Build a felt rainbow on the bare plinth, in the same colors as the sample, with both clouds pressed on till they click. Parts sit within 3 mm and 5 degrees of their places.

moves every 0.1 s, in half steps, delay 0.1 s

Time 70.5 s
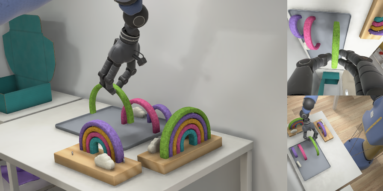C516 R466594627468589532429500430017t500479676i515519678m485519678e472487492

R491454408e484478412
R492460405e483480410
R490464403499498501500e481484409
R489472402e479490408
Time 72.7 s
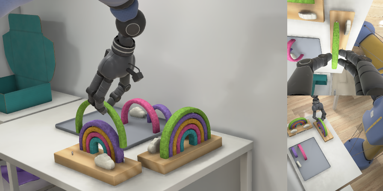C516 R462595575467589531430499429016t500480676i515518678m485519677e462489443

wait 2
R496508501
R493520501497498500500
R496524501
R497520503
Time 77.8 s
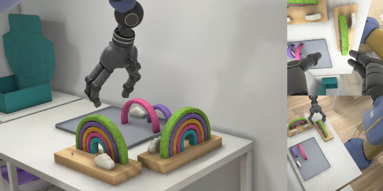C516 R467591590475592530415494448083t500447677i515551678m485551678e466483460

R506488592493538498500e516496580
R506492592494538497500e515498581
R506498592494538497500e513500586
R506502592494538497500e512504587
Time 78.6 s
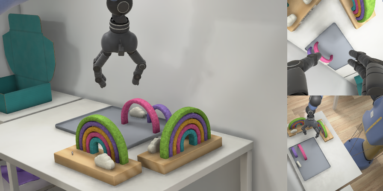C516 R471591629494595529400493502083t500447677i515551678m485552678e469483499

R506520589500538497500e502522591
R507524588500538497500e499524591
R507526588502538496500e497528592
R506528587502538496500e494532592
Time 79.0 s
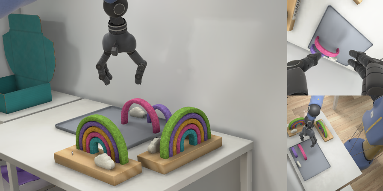C516 R473596648503596529405494530083t500447677i515551678m485552678e468487520

R507532585503538497500e492536592
R508538582504538496500e489540589
R509542581506538495500e488544587
R511548577506538495500e486548586
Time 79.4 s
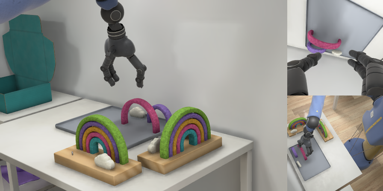C516 R475604666513595528417495555083t500447677i515551678m485552678e466494539

R512560573504534496500
R514574566506528497500
R516576550504520496500
R517564530
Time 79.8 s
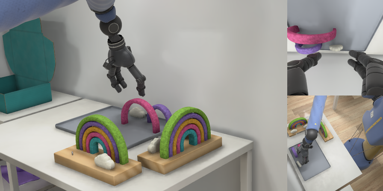C516 R478618681521594527432494573083t500447677i515551678m485552678e463507555

R511542515
R506518503
R500504500
Re500502500
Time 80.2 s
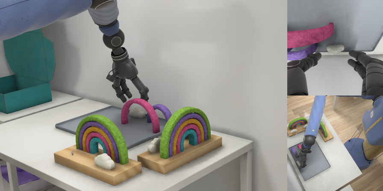C516 R481625684522594527433495574083t500447677i515551678m485552678e463511557

hold
R497498500500500500500
hold
hold
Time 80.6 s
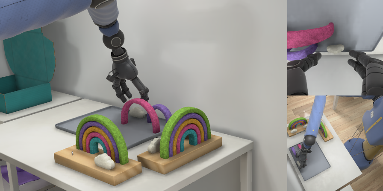C516 R481626684522594527433494574083t500447677i515551678m485552678e463510557

hold
R500498500
hold
hold
hold
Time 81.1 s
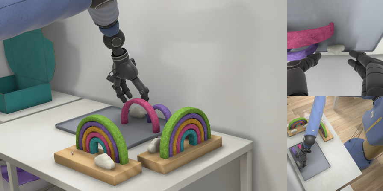C516 R481626684522594527433494574083t500447677i515551678m485552678e463511557

R497504503500502500500
R498514504
R501528507
R505538512
R505538512
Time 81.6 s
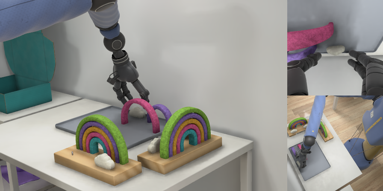C516 R482630685522594527434494575083t500447677i515551678m485552678e463515559

R505528509
R503514506
R500504503e497506508
hold
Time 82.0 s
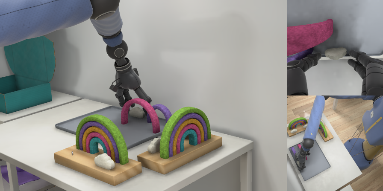C516 R483636687522594527434494575083t500447677i515551678m485552678e462518561

hold
hold
hold
R497498500t500508500i500491500m500491500
R494498500t500512500i500488500m500488500
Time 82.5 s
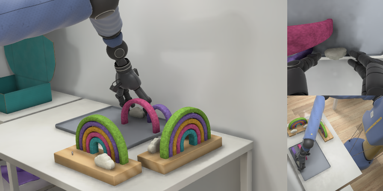C516 R483636687522594527434494575080t500448677i515550678m485550678e462517561

Rt500512500i500488500m500488500
Rt500502500i500499500m500499500
Rt500503499i500498500m500498500
hold
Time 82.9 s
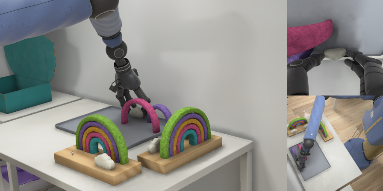C516 R482636687522594527434494575063t500457677i515542678m485541678e462517561

Ri500496500
Rt500503500m500498500
Ri500496500m500498500
R497492500
R499470499t500503500i500496500m500498500
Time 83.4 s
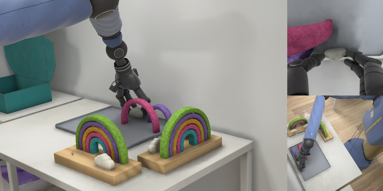C516 R482635687522594527434494575059t500458676i515541678m485539678e462517561

R495444494
R488416481500502500500t500503500i500495499e500450479
R480402467e503438465
R474404448500502500500e508438449
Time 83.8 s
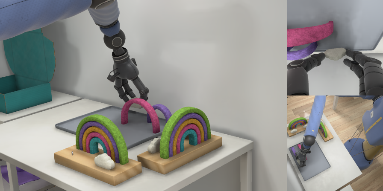C516 R481620683523593527435494575058t500459677i515541678m485538678e463507555

R466414433500502500500e511442438
R461428422499502501500
R457434417499502501500t500504500m500499500
R456446410
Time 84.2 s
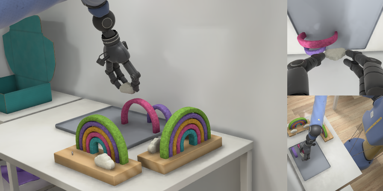C516 R473604667524593527436494576058t500459677i515540678m485537678e466494540

R453454407499502501500e511462423
R453462404499504501500e508464425
R451466404t500504499i500495500m500499500
R449472403497502503500
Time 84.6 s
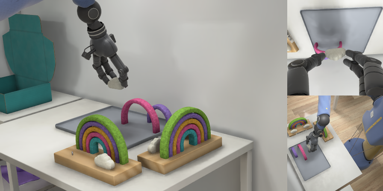C516 R464595647525593527437494578057t500460677i515540678m485537678e468486522

R449478400497502503500
R449484400e502480422
R448488399499502501500
R448492399497504500500
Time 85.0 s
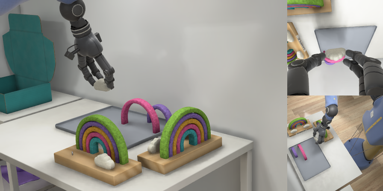C516 R454592625525593527438494578056t500460677i515540679m485536678e468481505

R448496399
R449502400497502503500e499494425
R451508399497502503500i500494499m500499500e498496423
R449518400499502501500e499504428
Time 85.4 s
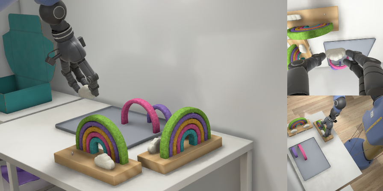C516 R444592603525593526440494580055t500460677i515540679m485536678e468479489

R451530404499502501500e501514436
R460552420
R470576441497502503500
R482596468
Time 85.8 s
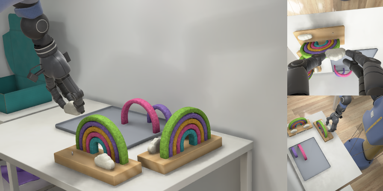C516 R436602586525593526441493580055t500460677i515540678m485535678e470485480

R492602491e531576525
R496586501e524566527
R496562501499500499500e519550515
R496532498
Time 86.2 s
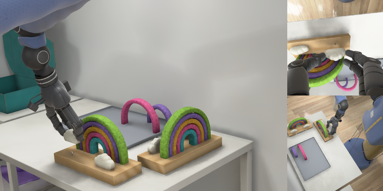C516 R435621584525594525441494581055t500460677i515540678m485535678e475498486

R497512500
hold
hold
hold
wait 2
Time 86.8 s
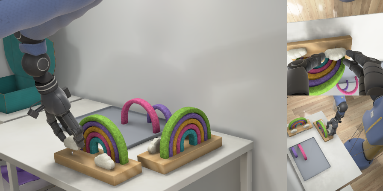C516 R435623584525594525441494581057t500459677i515541679m485535678e476500487

R496498501
R494498503
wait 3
R496498501503500500500
R494500500504500502500
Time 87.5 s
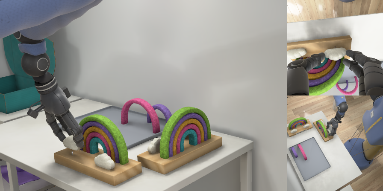C516 R435623584525594525441494581057t500459677i515541679m485535678e476500487

R496504498
R497508500
R496514501
R496518501
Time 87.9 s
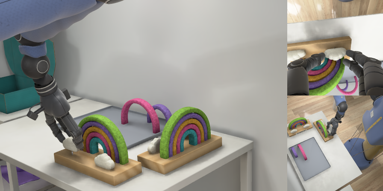C516 R434625584524593527441492580057t500459677i515541679m485535678e477503486

R499514501
hold
hold
hold
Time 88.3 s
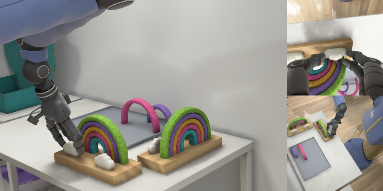C516 R434627584524593527441492580057t500459677i515541679m485535678e477505486

R496502501t500509498i500490498m500497499
R499508501t500513497i500487497m500493498
R499512501t500516497i500485497m500492498
R497512503
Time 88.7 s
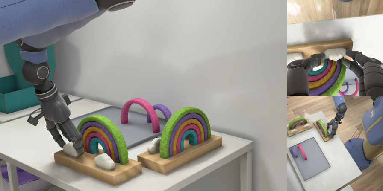C516 R434629584524593527441492580054t500460676i515541678m485531677e477506486

R498516504i500484498
R498522504t500515497i500485498
R500526506
R500528506
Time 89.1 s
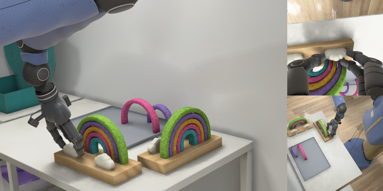C516 R434629584525593526441493580052t500461676i515542677m485527676e478507487

R498528507
R498528507
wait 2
R497520506
R497512503
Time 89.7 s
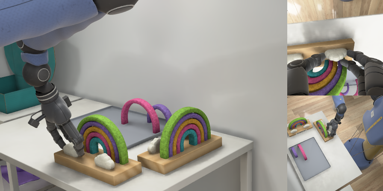C516 R435629584524593526441493581052t500461675i515542677m485527676e478507487

R497506503
R496500501e501502489
R494500503e502502490
R496500504e502504493
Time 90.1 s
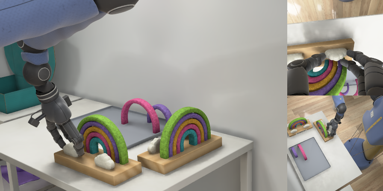C516 R435629584524593526441492580051t500461676i515543678m485527676e478506486

hold
hold
R497500503t500511499i500487499m500502501
R497498503t500508499i500489499m500504501
R497496503t500506499i500490499m500505501
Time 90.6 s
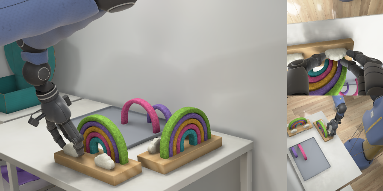C516 R434629584524593526441492580053t500461677i515542678m485529676e477506486

R497494503t500505499i500491499m500505501
R497494503t500504499i500492499m500504501
Ri500493500m500503501
Rt500503499i500494499m500503500
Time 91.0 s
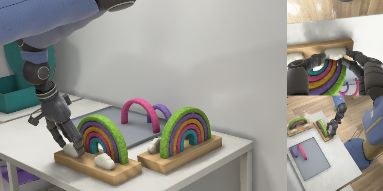C516 R434628584524593527441492580056t500460676i515541679m485534678e477505486

Ri500495499m500502500
Rt500502500i500496499
Rt500501500i500499500m500499500
R497496500t500499500i500501500
Rt500498500i500502500m500501500
Rt500497500i500504500m500503500
Rt500495500i500505500m500505500
